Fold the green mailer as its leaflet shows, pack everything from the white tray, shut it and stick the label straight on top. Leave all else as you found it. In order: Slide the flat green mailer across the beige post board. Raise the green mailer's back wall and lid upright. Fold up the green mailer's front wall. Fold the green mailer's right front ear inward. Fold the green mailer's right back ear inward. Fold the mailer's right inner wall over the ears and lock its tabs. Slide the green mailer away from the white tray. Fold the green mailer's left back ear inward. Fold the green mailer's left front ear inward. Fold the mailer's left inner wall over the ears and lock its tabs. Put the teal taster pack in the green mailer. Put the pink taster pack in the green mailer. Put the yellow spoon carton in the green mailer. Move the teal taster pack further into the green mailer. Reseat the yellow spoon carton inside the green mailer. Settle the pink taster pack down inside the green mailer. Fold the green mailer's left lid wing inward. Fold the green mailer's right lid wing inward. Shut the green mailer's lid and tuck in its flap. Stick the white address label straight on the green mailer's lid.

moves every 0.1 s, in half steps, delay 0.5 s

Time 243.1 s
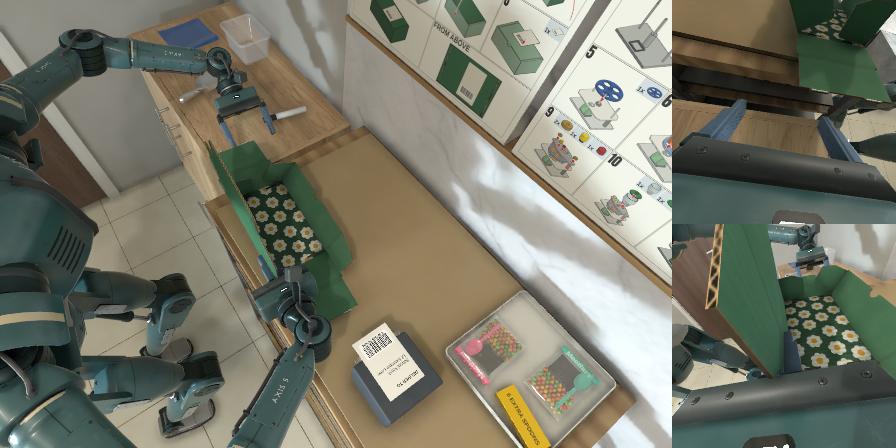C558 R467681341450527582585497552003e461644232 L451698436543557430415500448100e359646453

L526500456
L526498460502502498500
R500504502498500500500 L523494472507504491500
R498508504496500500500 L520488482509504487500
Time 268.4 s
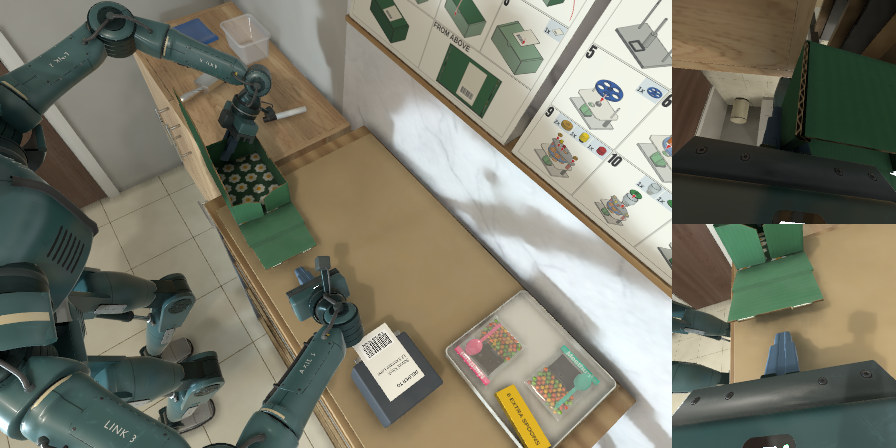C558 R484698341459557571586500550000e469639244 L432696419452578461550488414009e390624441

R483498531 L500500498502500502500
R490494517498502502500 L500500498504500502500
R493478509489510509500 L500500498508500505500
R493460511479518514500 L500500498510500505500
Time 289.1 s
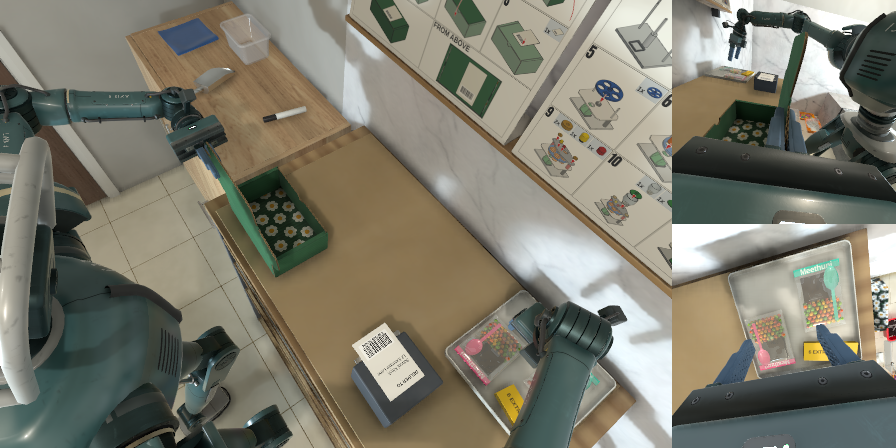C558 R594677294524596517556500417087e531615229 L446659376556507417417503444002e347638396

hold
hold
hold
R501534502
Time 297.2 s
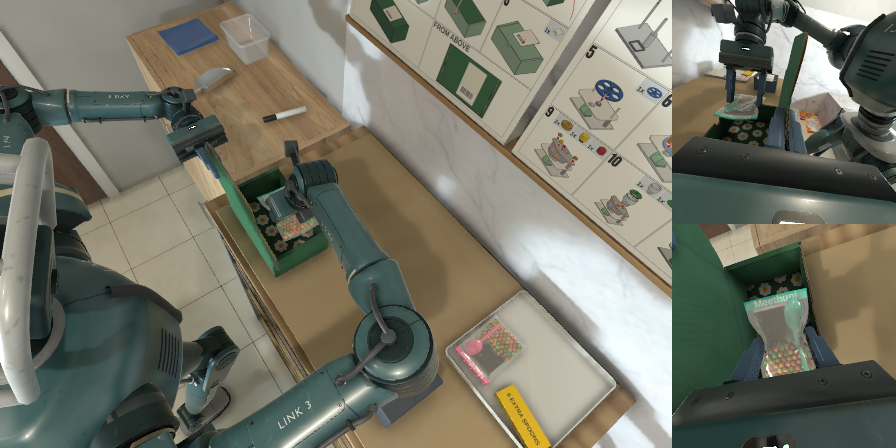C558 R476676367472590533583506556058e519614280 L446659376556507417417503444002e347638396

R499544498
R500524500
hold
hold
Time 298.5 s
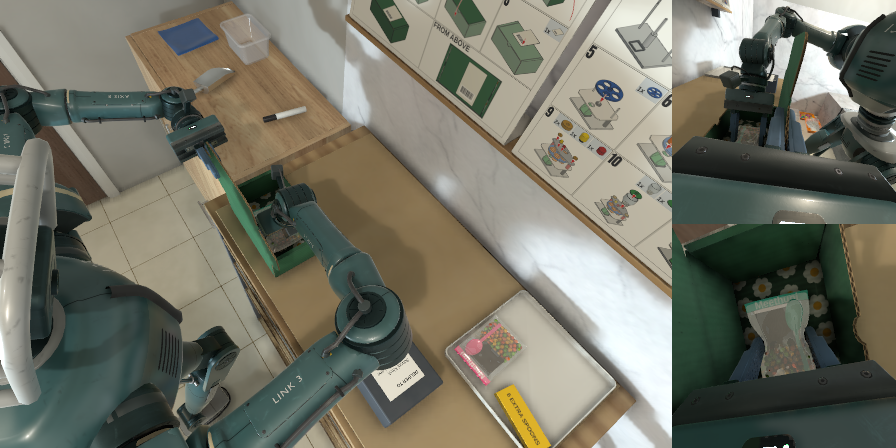C558 R469698370472590534583505556058e515624288 L446659376556507417417503444002e347638396

R506426502
R513408498
R528410489
R551436467
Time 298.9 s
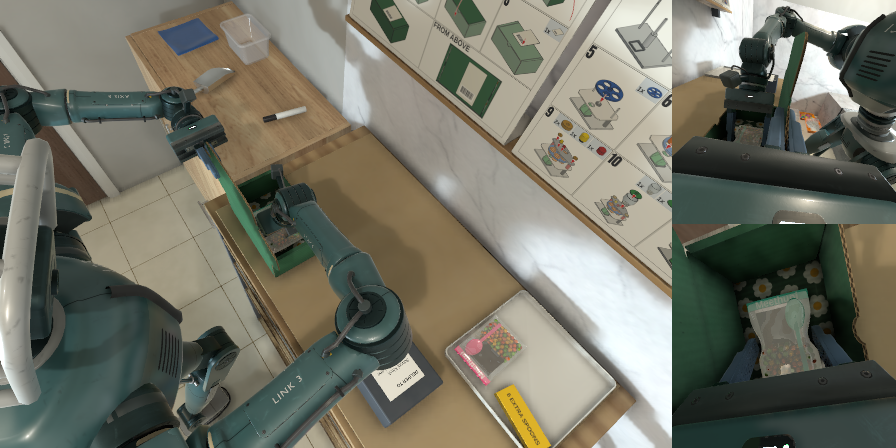C558 R469698370472590534583505556075e515624288 L446659376556507417417503444002e347638396

R572464446
R583480436500506500500
R585488437500514500500e536488417
R588494440500524500500e527482418
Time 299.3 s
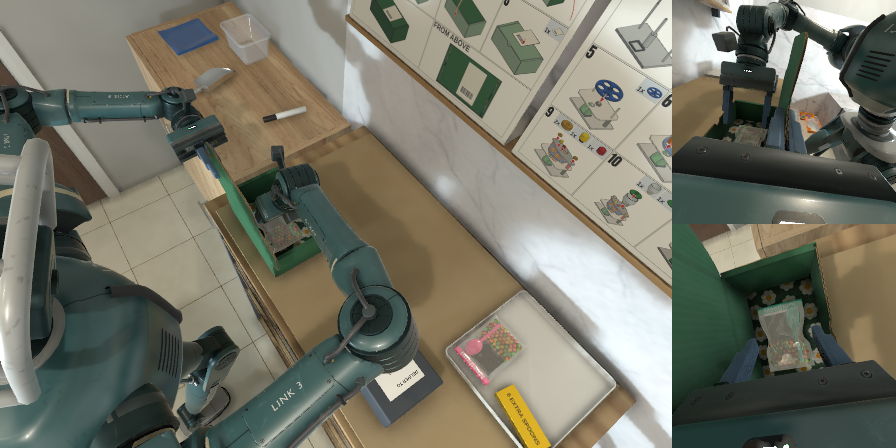C558 R472682370472590534583505556075e516617285 L446659376556507417417503444002e347638396

R591498443498532499497e523488421
R594498446499540498500e518490424
R594500446499544498500e511488426
R596500446499546498500e506486429
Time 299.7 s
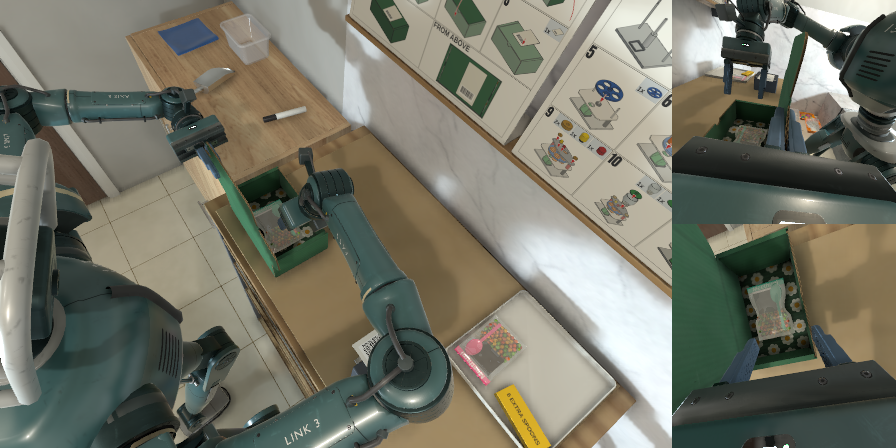C558 R487674359473590535585505553075e524614271 L446659376556507417417503444002e347638396

R594500446499546498500
R594500446501544498500
R598500443501546498497
R596502442498546499500
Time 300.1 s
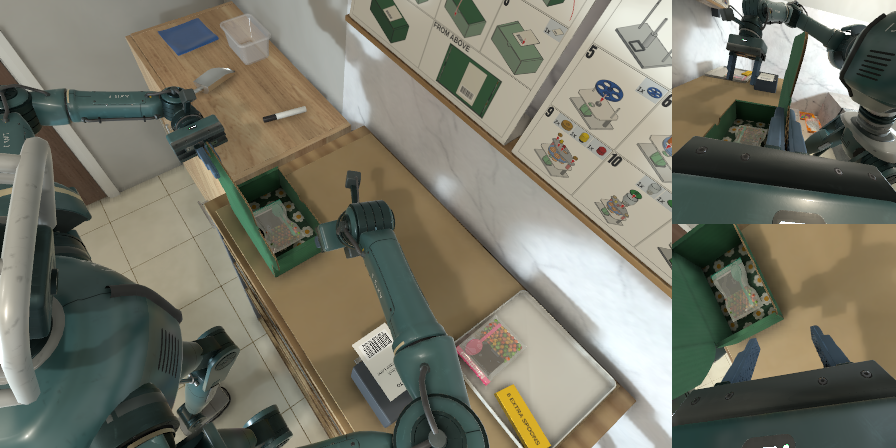C558 R507673347483590540595504529072e529611254 L446659376556507417417503444002e347638396

R596502442498546499500e495496453
R595502444499544498500e494496461
R598502443499544498500e495500465
R593508443499544498500e498506472
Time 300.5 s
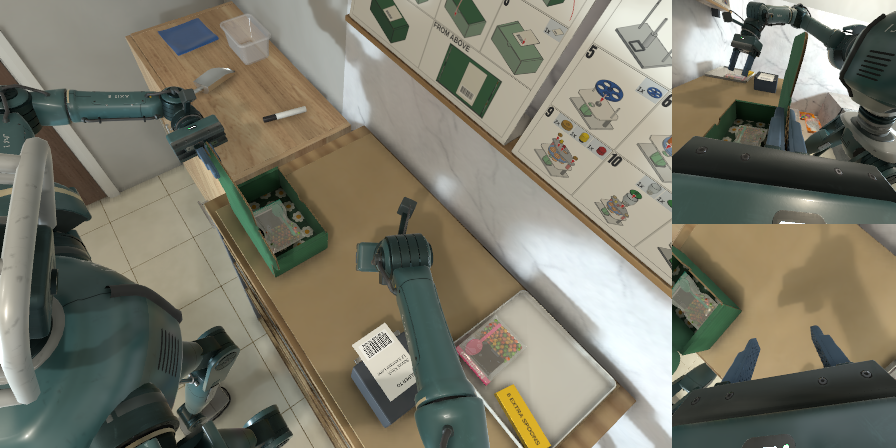C558 R525673336497590543600503500072e530609239 L446659376556507417417503444002e347638396

R593514443499546498497e498506479
R594520441499544498500e501516482
R594520441501544498497e504526485
R594524440501544498500
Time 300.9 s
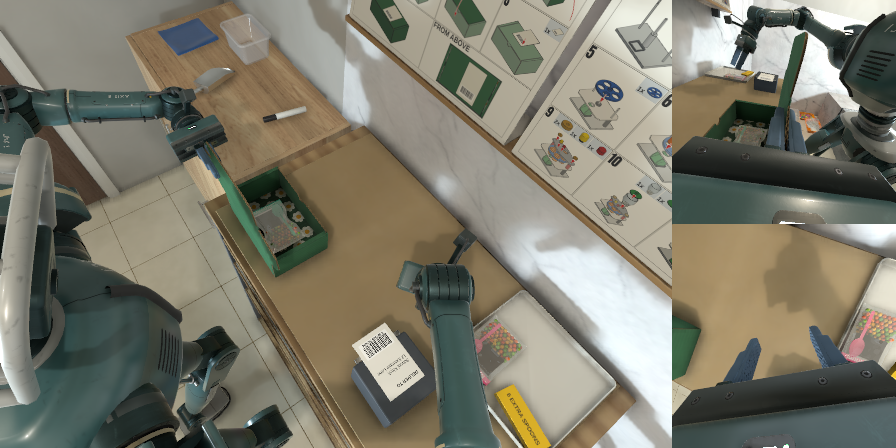C558 R549674322514590541593502462069e529609228 L446659376556507417417503444002e347638396

R581520448499540498500
R544512471499522498500
R512502493
hold
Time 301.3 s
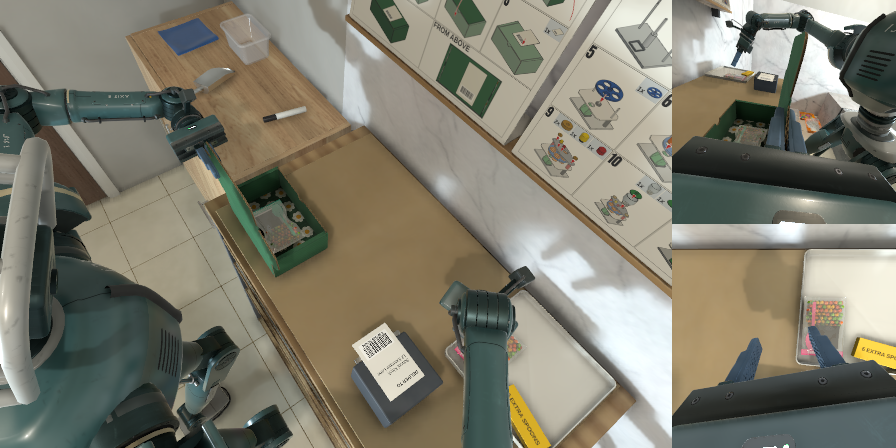C558 R569677310528590533575501434064e529611223 L446659376556507417417503444002e347638396

R500498500500500500500
R500508500500500500484
R500532500
R502554499500500500481
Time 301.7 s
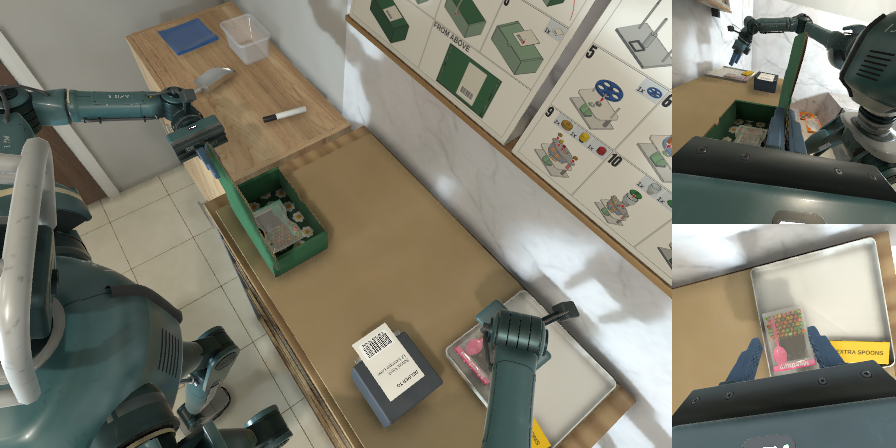C558 R583680301535590526559500419064e530615222 L446659376556507417417503444002e347638396

R503562497
R502556499
R502544501e505528504
R500530500e504522501
R501516498e502510501
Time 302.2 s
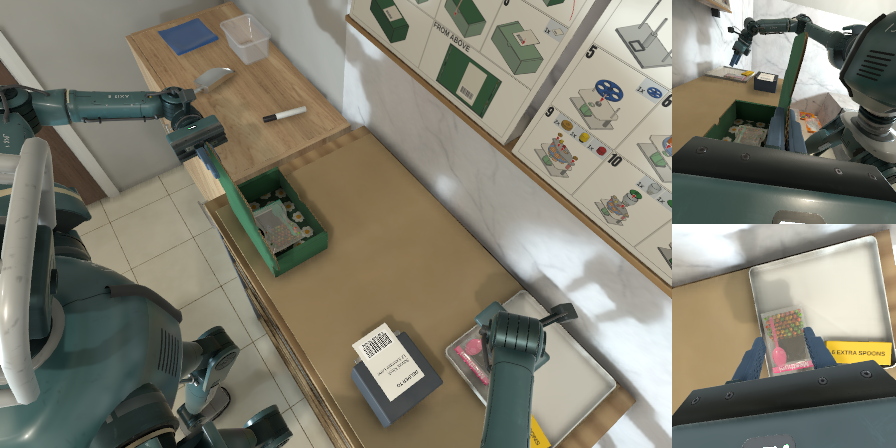C558 R583683301536590526559500419049e530616222 L446659376556507417417503444002e347638396

Re501506498
hold
hold
hold
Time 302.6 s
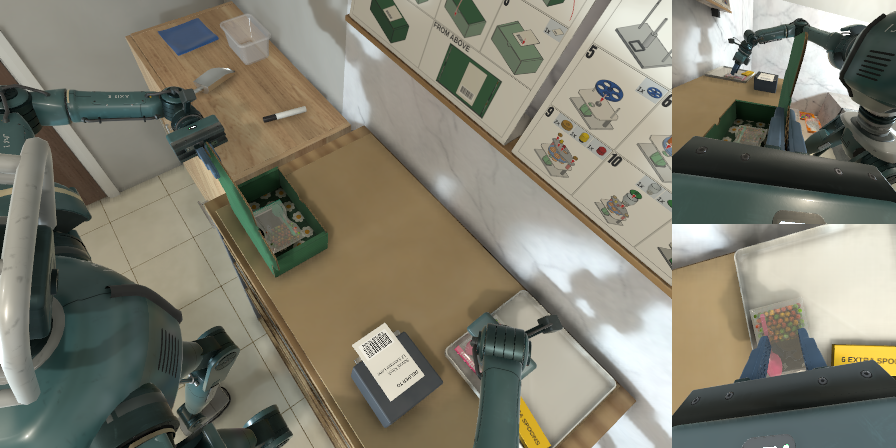C558 R583695301535590526559500419039e531621223 L446659376556507417417503444002e347638396

R511502497
R524502496
R530502496
R526502495
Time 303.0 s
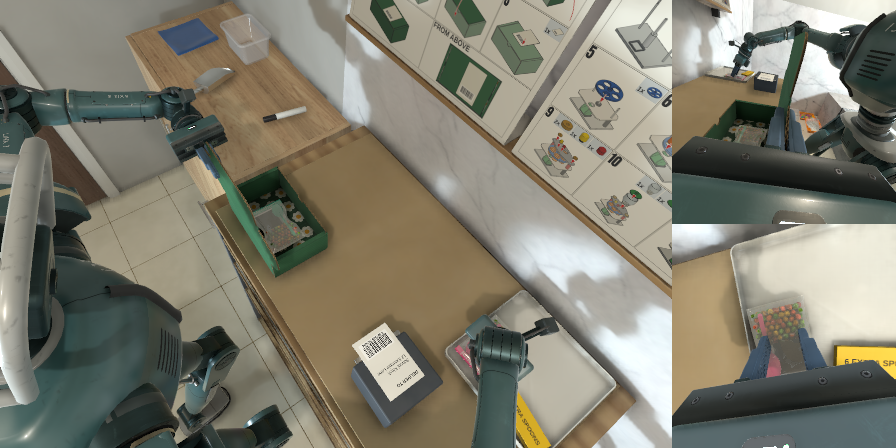C558 R583696301536590526559500419039e531623223 L446659376556507417417503444002e347638396

R516502496
R507498498
R500486500
R498474501500500500513
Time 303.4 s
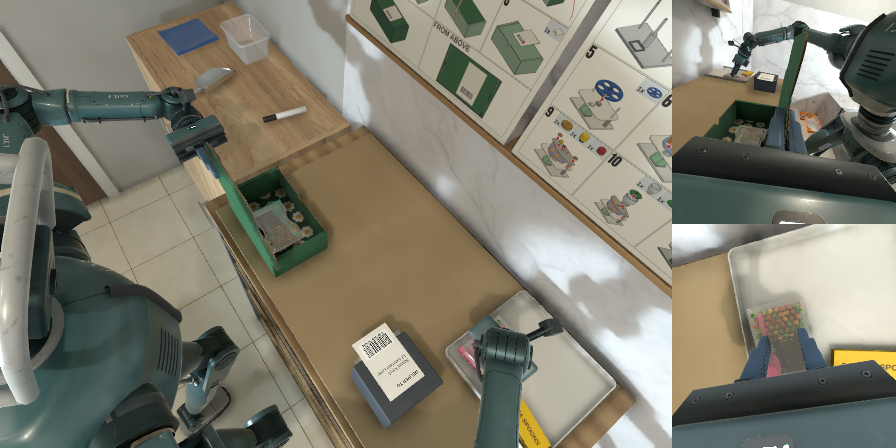C558 R586696301536590526559500419039e532624224 L446659376556507417417503444002e347638396

R498476501
R500486500500500500522
R500496500
R499502502500500500531
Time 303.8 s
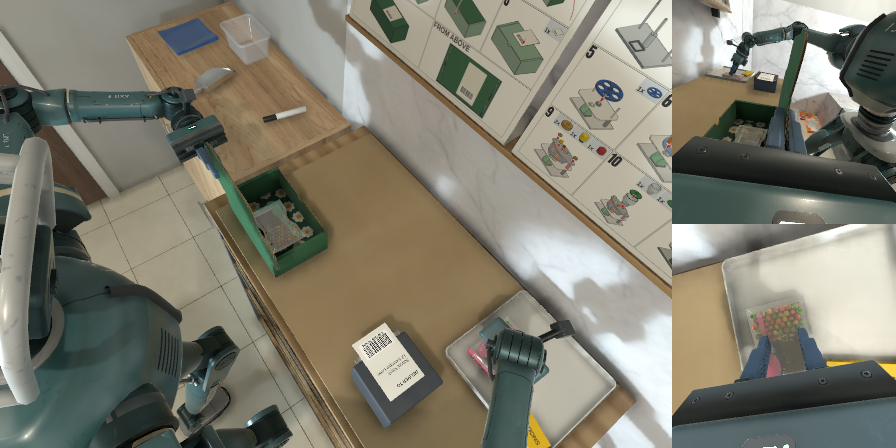C558 R589696300535590526559500419039e532624225 L446659376556507417417503444002e347638396

hold
hold
hold
hold
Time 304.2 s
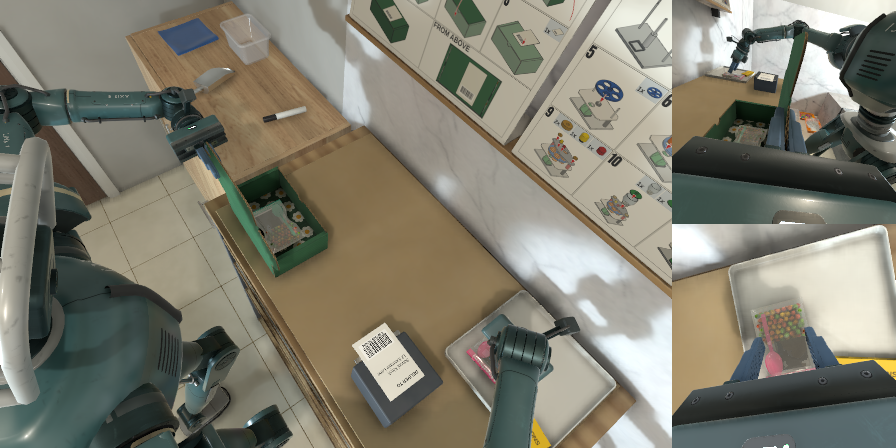C558 R589692300535590526559500419061e532623224 L446659376556507417417503444002e347638396

hold
R498514499500498500500
R494528500500496500500
R496532501
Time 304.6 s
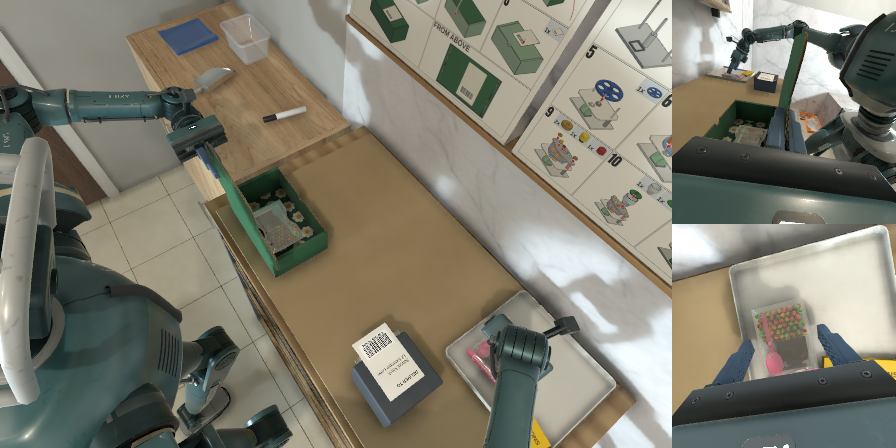C558 R589692300535590526559500419092e532623224 L446659376556507417417503444002e347638396

R498526499
R500514500
hold
hold
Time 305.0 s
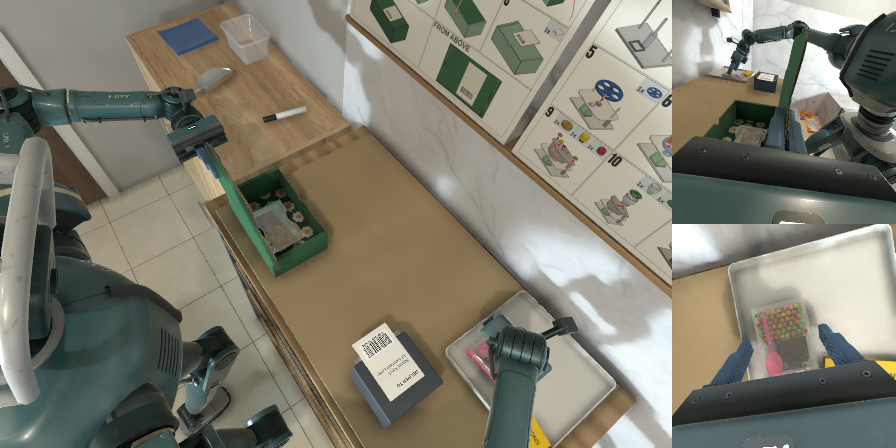C558 R589694300535590526559500420092e532623224 L446659376556507417417503444002e347638396

R500500500500500500496
hold
R500500500500500500483
hold
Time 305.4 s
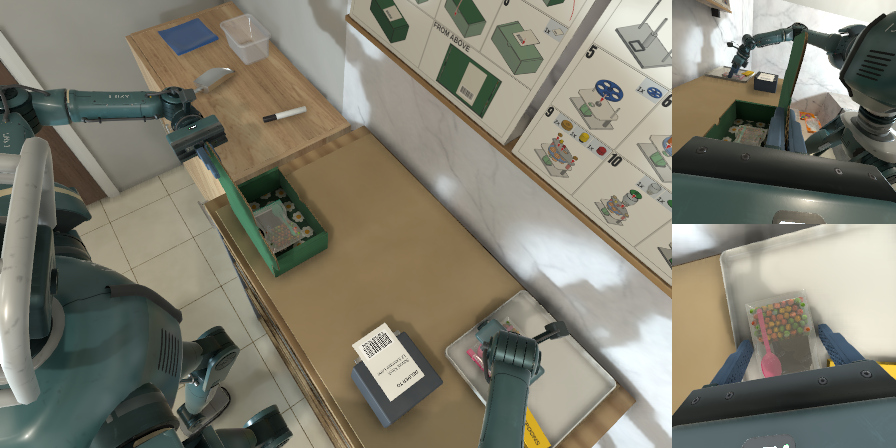C558 R588699300535590527560500420092e532625224 L446659376556507417417503444002e347638396

hold
hold
R500500500500500500490
R500500500500500500490
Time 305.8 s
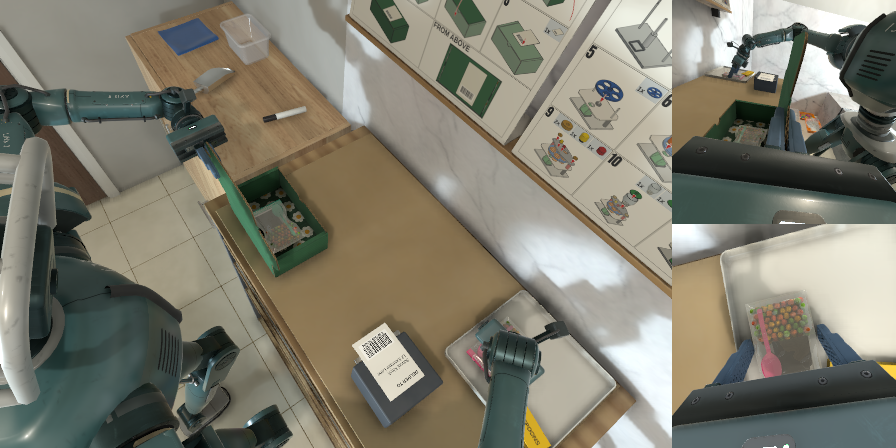C558 R588699300535590527560500420084e532625225 L446659376556507417417503444002e347638396

R500500500500500500494
hold
hold
hold
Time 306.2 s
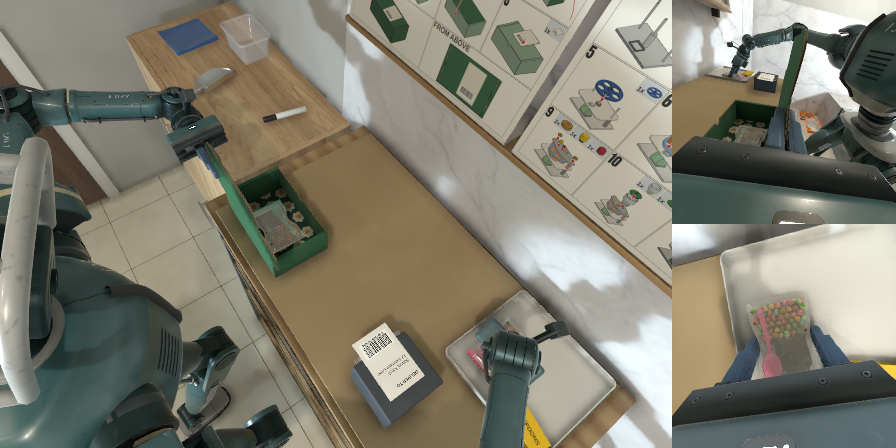C558 R588699300535590527560500420068e532625225 L446659376556507417417503444002e347638396

hold
R500488500
R498470499
R498446501e495472495
R495426505
R485418510
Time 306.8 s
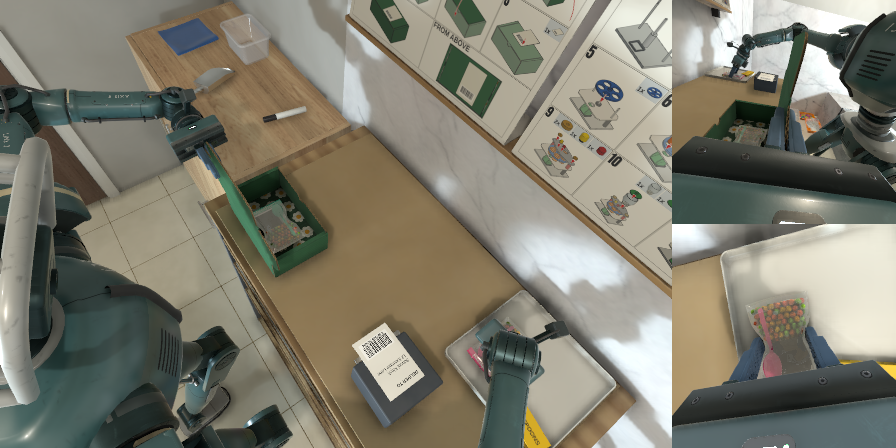C558 R588699300535590527560500420059e532625225 L446659376556507417417503444002e347638396

R480422511
R487452509
R495484503
hold
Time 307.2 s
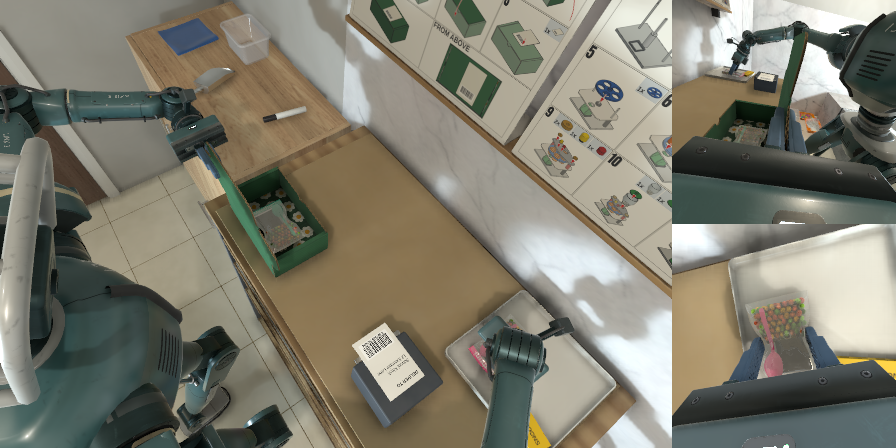C558 R588693300535590527560500420058e531623224 L446659376556507417417503444002e347638396

hold
hold
hold
hold
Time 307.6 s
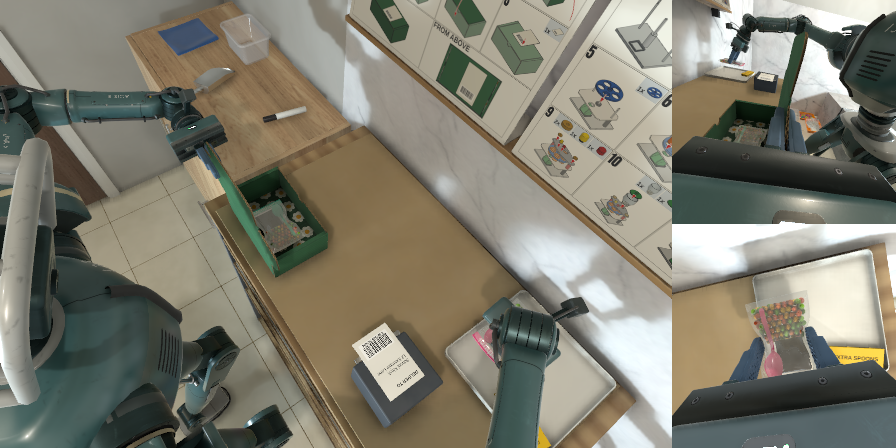C558 R585677302535590527560500420058e530617222 L446659376556507417417503444002e347638396

hold
R462494524500482500500
R422488548499464502500
R404484558499456502500
R407488557499456502500e500490508
R406492559501456502500e501488517
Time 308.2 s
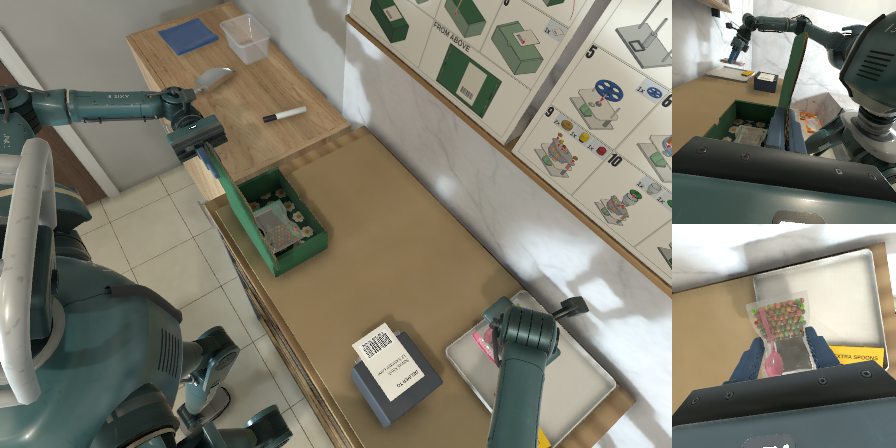C558 R585678302535590526560500420058e530617222 L446659376556507417417503444002e347638396

R407496557501458502500
R405498556501458502500
R405498556499456502500
R405498556499456502500
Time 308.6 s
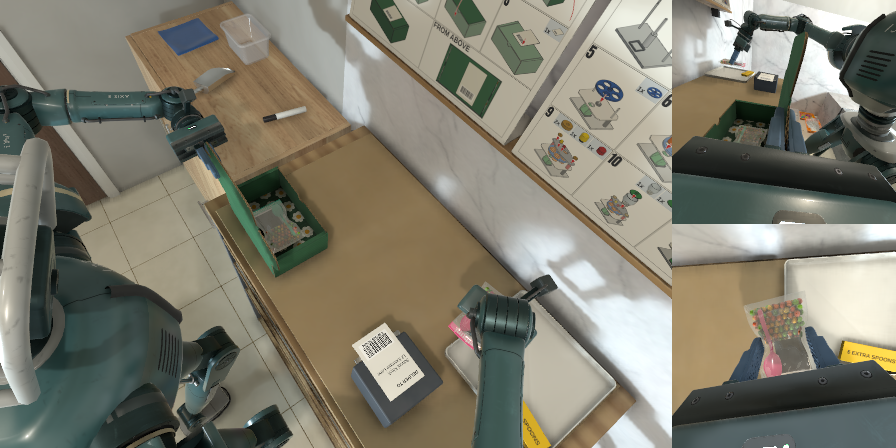C558 R572676310528590533575500434058e530616222 L446659376556507417417503444002e347638396

R406498554501456502500
R406498554501458502500e501496546
R406498554501458502500e499494554
R406496554501456502500e498498558
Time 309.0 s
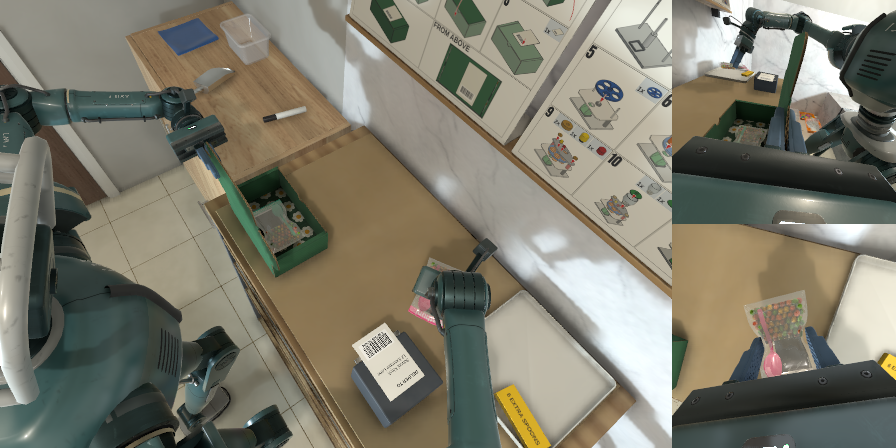C558 R551674322515590540592502462058e531615227 L446659376556507417417503444002e347638396

R404498552501456502500
R406498552499456502500
R406498552499458502500
R408498553502460501500
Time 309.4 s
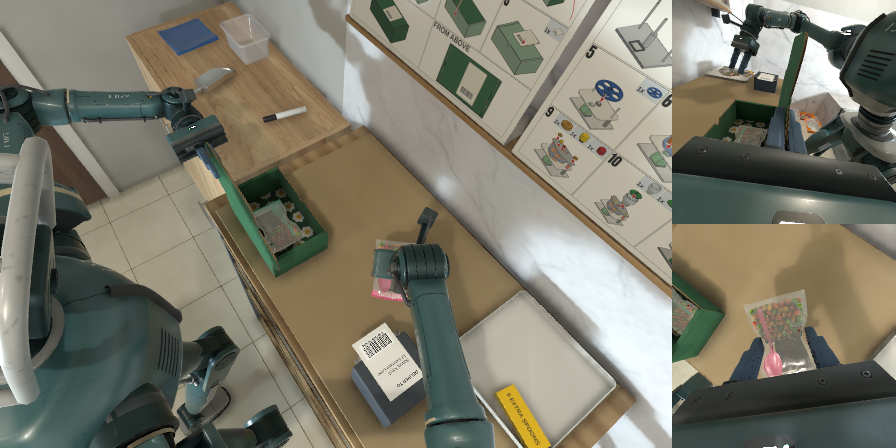C558 R531674334500590543600503493058e531614236 L446659376556507417417503444002e347638396

R406500552502462501500
R409502555501468502500
R415506559501478502500e469502579
R418510562
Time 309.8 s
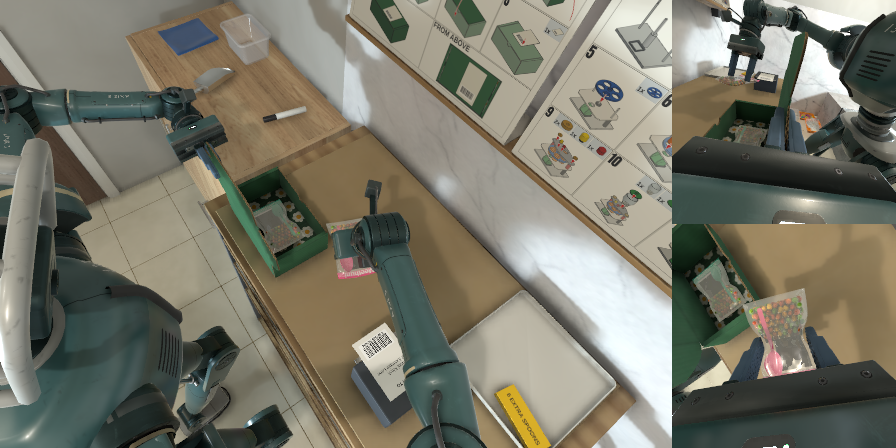C558 R510674346485590540596505526058e531615250 L446659376556507417417503444002e347638396

R420514560500498500500
R436530548
R456548531
R473562513
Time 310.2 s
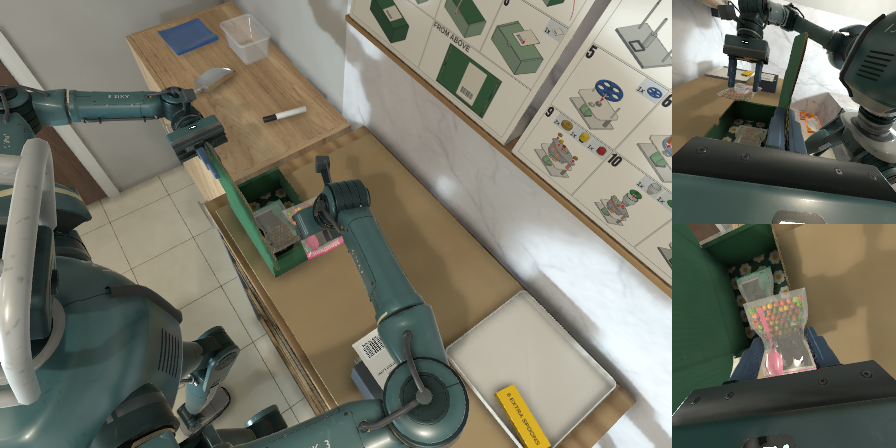C558 R490674357473590535585505552058e527617266 L446659376556507417417503444002e347638396

R487564501
R495556496
R499544498
R501524498
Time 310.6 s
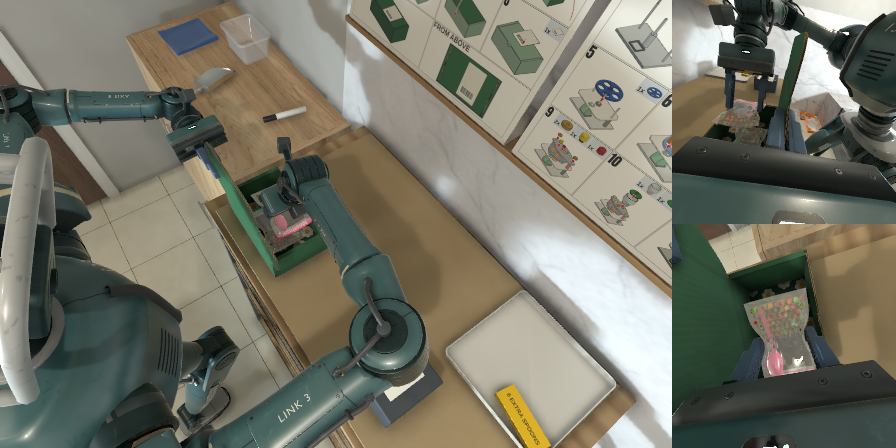C558 R473678369472590533583506556058e518618282 L446659376556507417417503444002e347638396

R501508498
hold
hold
hold
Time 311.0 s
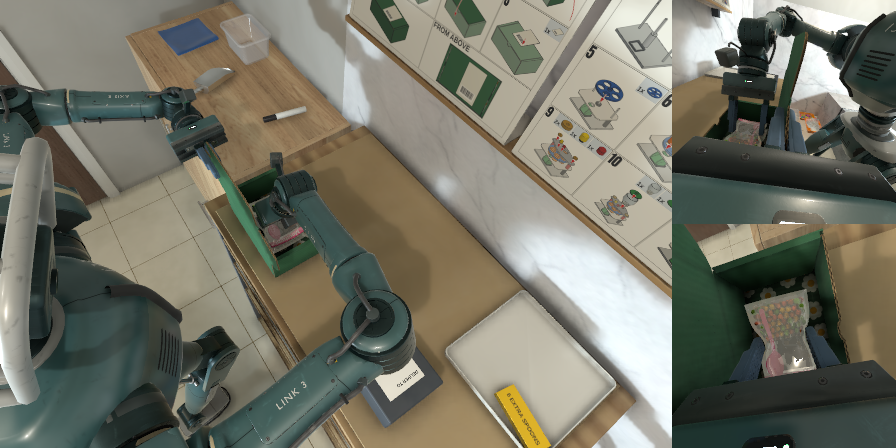C558 R470691371472590534583506555058e517624286 L446659376556507417417503444002e347638396

hold
R500500500500500500517
hold
hold
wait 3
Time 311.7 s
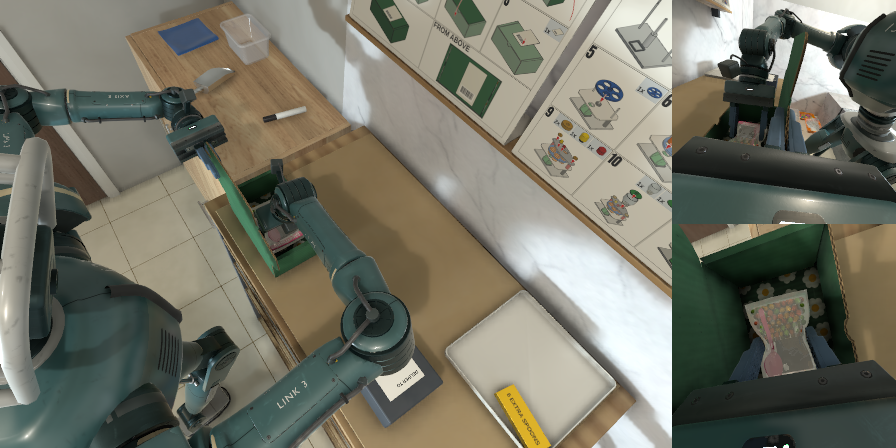C558 R470694370472590534583505555058e517625286 L446659376556507417417503444002e347638396

R502484501
R503452503
R513426498
R531420486
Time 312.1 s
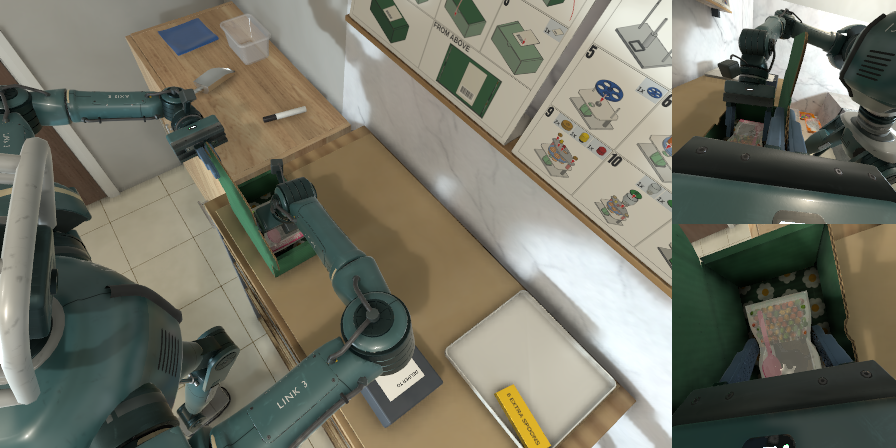C558 R470694370472590534583505555075e517625286 L446659376556507417417503444002e347638396

R551432469
R568458451
R578480437e538488426
R582488432498500499500
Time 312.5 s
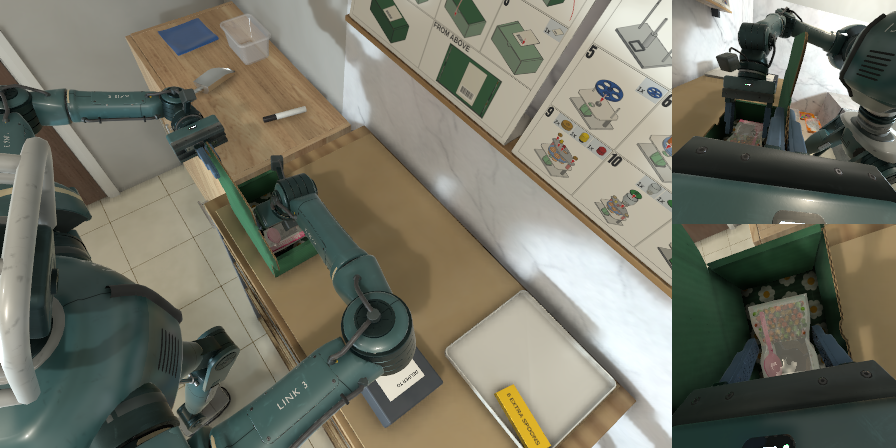C558 R470689371472590534583505555075e517623286 L446659376556507417417503444002e347638396

R580492431499500498497
R580496431497502497500
R582500430495504496497
R580500429495504496500
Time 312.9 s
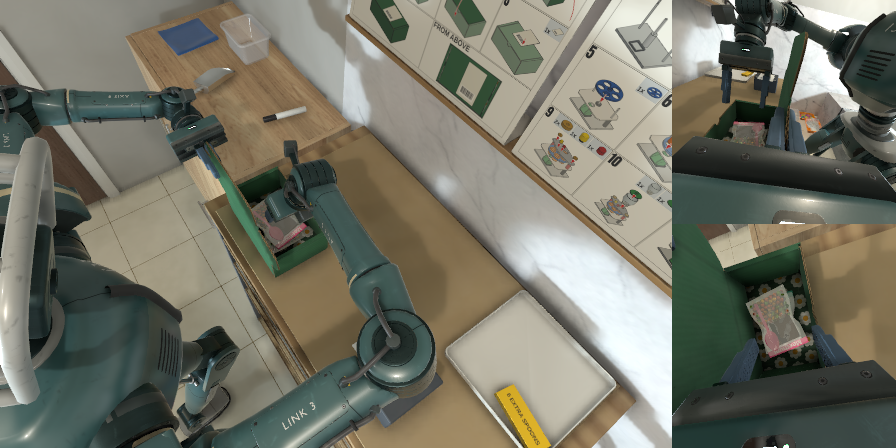C558 R480675364472590534583505555075e522618276 L446659376556507417417503444002e347638396

R582500430497504497500
R582500430497504497500
R580502429495502496495e504504437
R580502431495502496500e500500442
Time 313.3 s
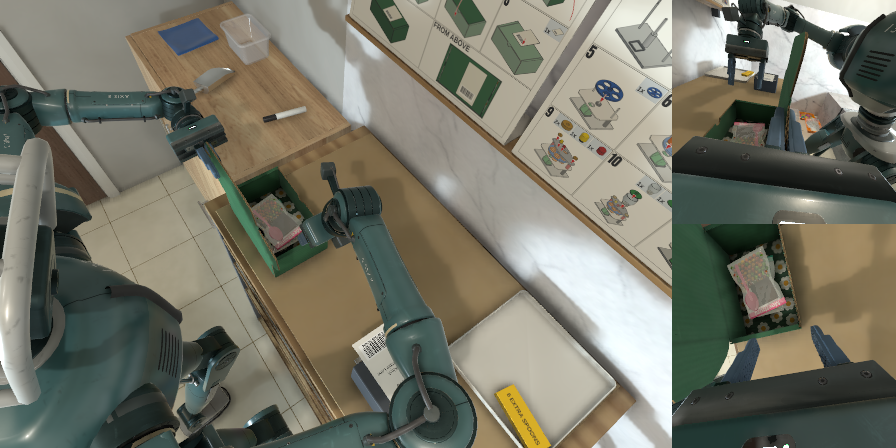C558 R498673350473590533584505555072e529617258 L446659376556507417417503444002e347638396

R582500430495504496500e498500443
R582500430495504495500
R580502429495504495496
R580502429495504496500
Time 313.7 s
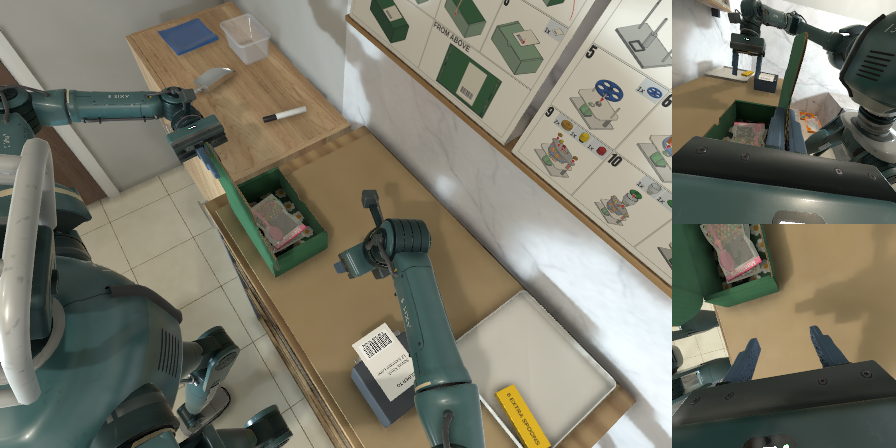C558 R515673334476592532585504552070e532619242 L446659376556507417417503444002e347638396

R582500430497504497500
R582500430497504497500
R580504429495504496496
R580506429495504496500e494502477
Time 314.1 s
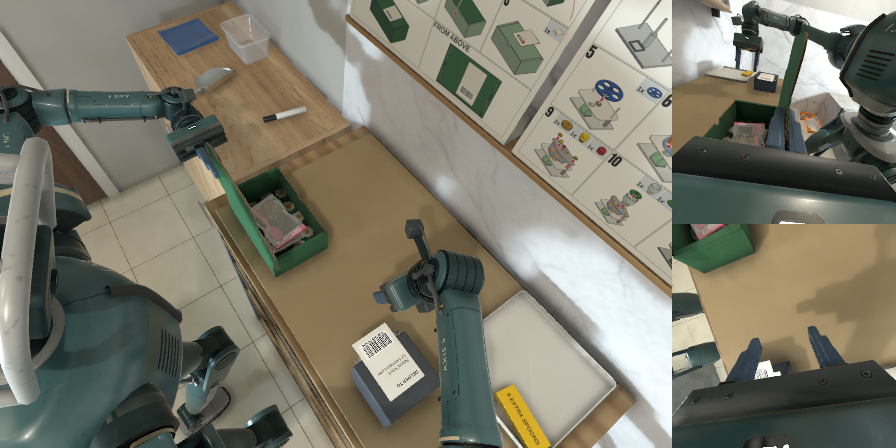C558 R531673321479593530586504550065e532620229 L446659376556507417417503444002e347638396

R580510429495504495497e495500482
R580514431
R580518431497502497500
R580520431495504496500
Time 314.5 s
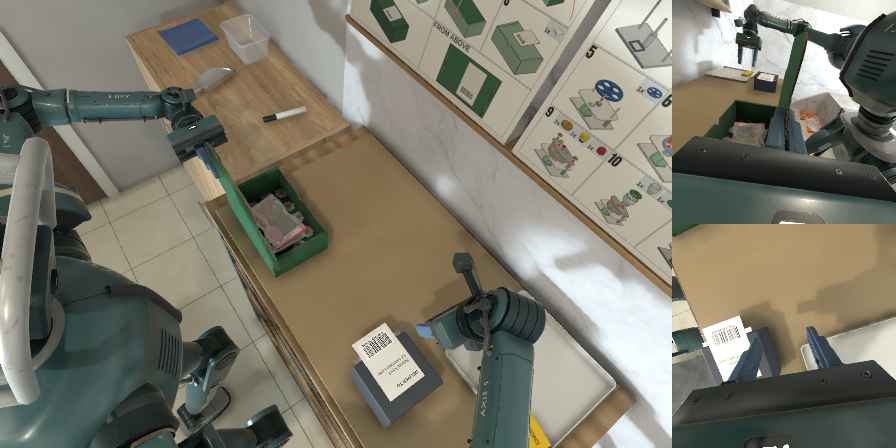C558 R551673304482595528588503547061e531622220 L446659376556507417417503444002e347638396

R580520431495504495496
R580520431495504495500
R564516443
R533508472
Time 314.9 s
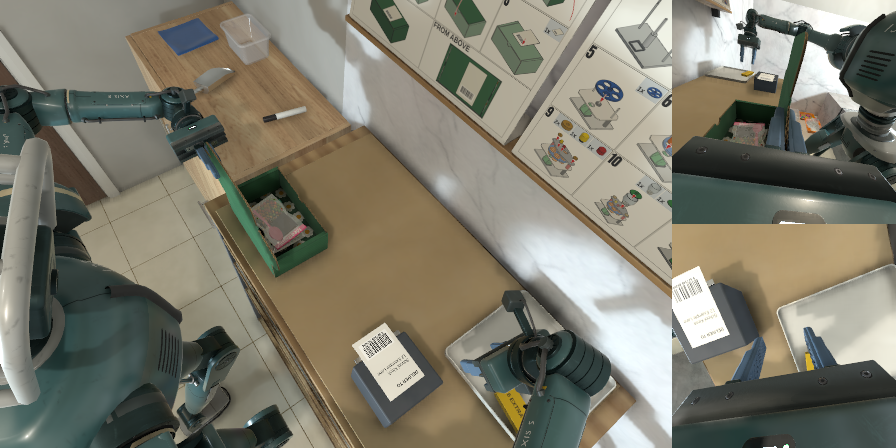C558 R568675289486596525589501545054e530623216 L446659376556507417417503444002e347638396

hold
hold
hold
R494532513498502499497
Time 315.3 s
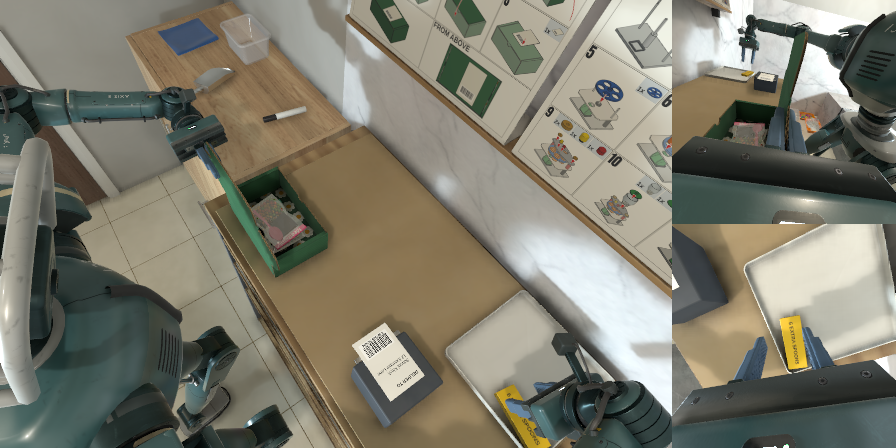C558 R586680274489597523590500543050e530626218 L446659376556507417417503444002e347638396

R488564526
R488572526500502500500
R493560517e502514507
R498550508
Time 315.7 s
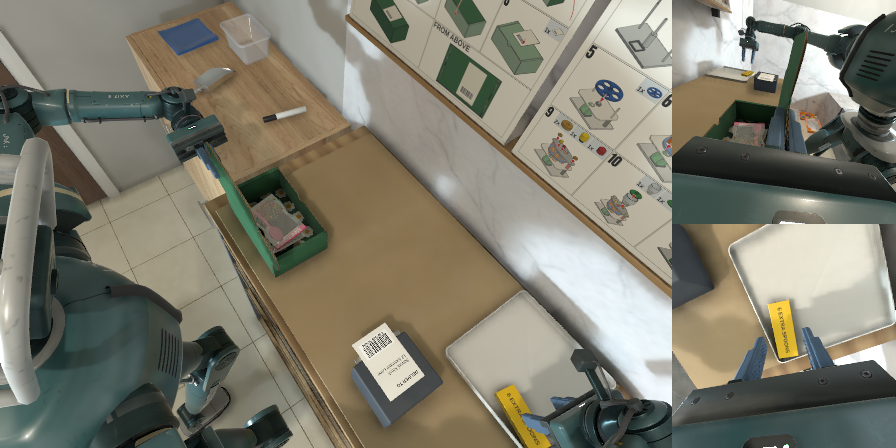C558 R590681271489597522590500543050e531626220 L446659376556507417417503444002e347638396

R499542502
R500528500
R500528500500500500497
hold
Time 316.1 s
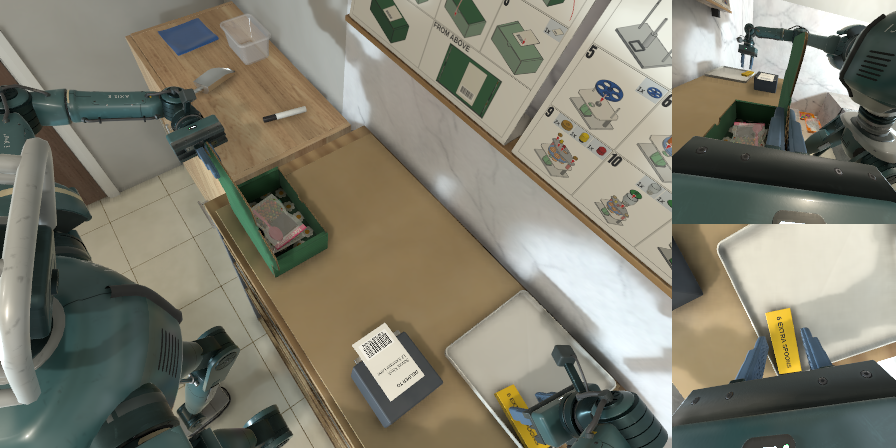C558 R588691274490597522591500541047e531630221 L446659376556507417417503444002e347638396

R502526501498500499497
hold
R504526501501500498497
hold
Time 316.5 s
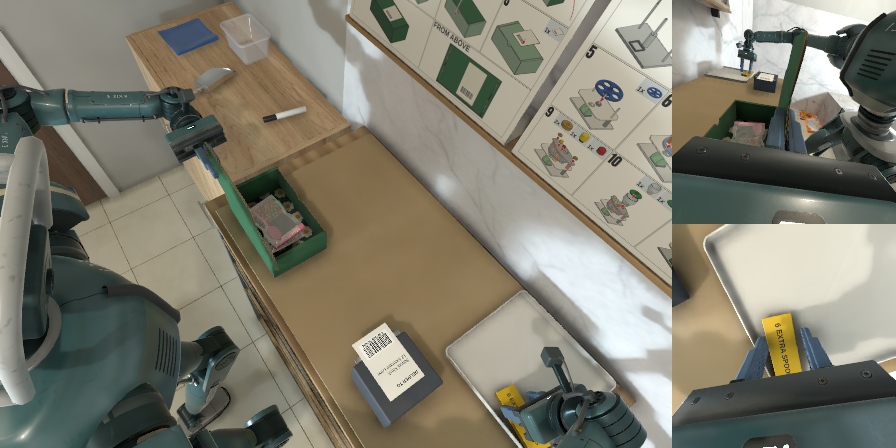C558 R588697275490597523591500541047e532632222 L446659376556507417417503444002e347638396

R504526501501500496497
hold
R504526499501500498497
hold
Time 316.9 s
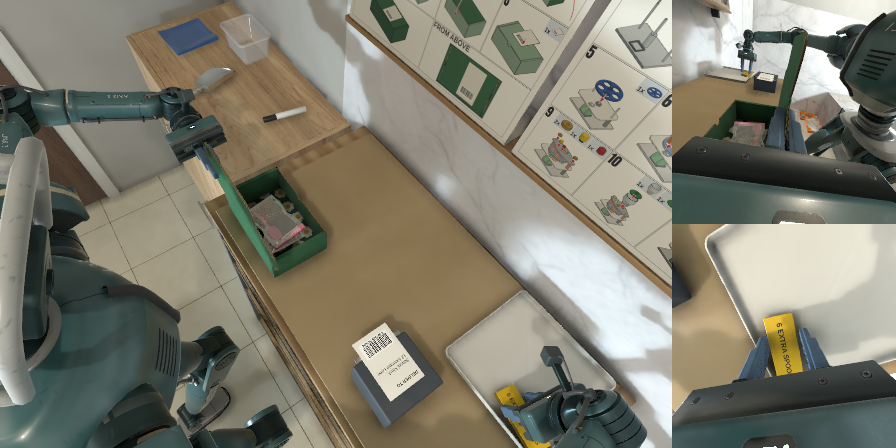C558 R587697275489597521591502541043e532632223 L446659376556507417417503444002e347638396

hold
hold
hold
hold
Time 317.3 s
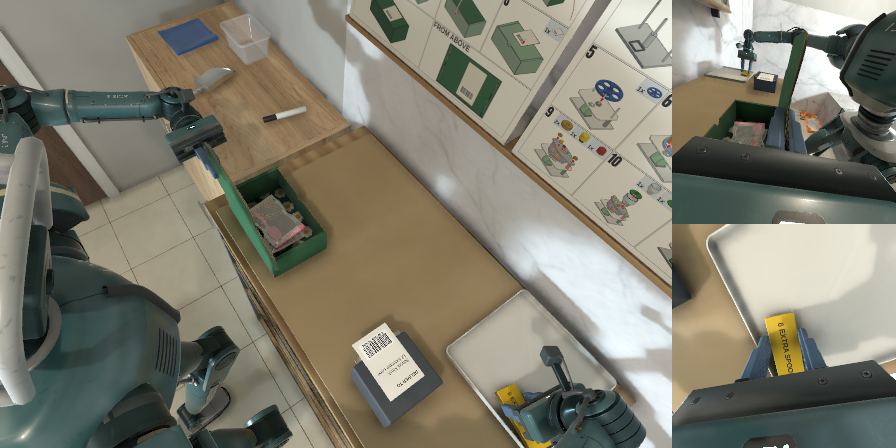C558 R587697275489597522591501541039e532632222 L446659376556507417417503444002e347638396

hold
hold
hold
hold
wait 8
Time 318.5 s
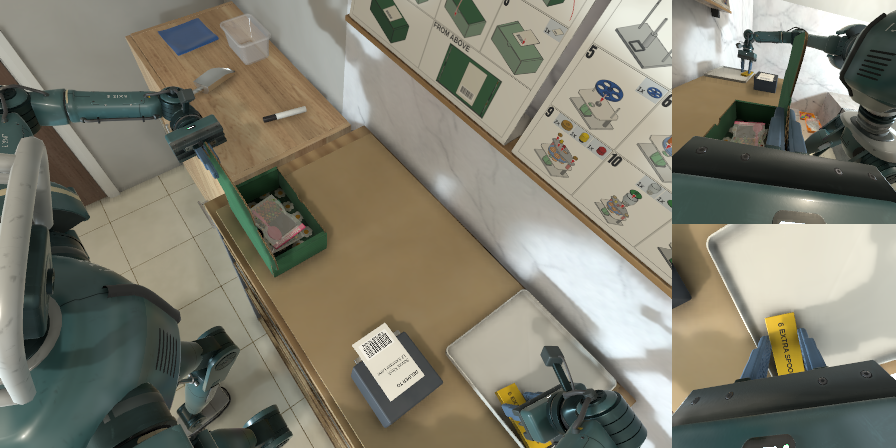C558 R587697276489597522591501541038e532632223 L446659376556507417417503444002e347638396

hold
hold
hold
hold
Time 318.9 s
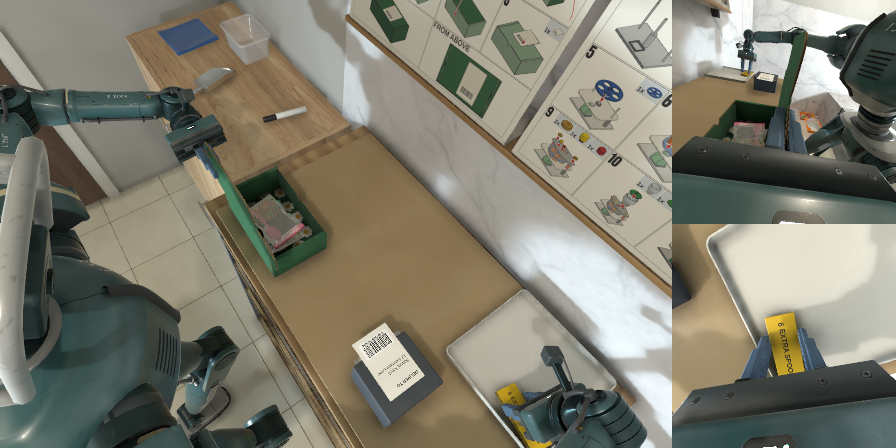C558 R587697276489597522591501541038e532632223 L446659376556507417417503444002e347638396

hold
hold
hold
hold
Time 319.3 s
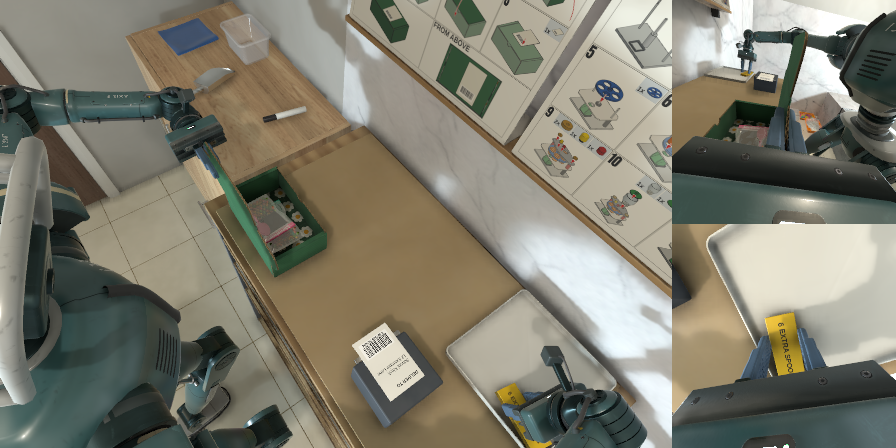C558 R587697276489597522591501541038e532632223 L446659376556507417417503444002e347638396

hold
hold
hold
hold
